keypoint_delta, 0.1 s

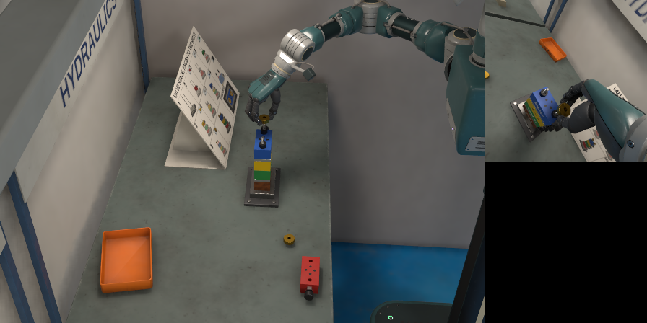R 48 1099 1526, 0 100 0, -91 0 -42, 21, tips 15 29 124, 24 65 125, 6 65 125, -10 42 56, -22 41 51. Base. Camera 1334, -1 64 77, 100 1 0

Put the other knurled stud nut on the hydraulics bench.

R499472485486501494514501507t502521493i498491498m500491496r500500500l501499501 B500500500
